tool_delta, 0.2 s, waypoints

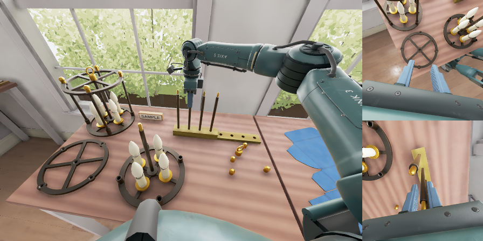R 39 322 489, 0 100 1, 13 -1 99, 20. L -512 162 245, 30 91 30, 72 -1 -69, 37. Base. Camera 517, 0 66 75, 100 0 0

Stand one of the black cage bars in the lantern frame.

R500500500500500500488 L500500500500500501500 B500500500
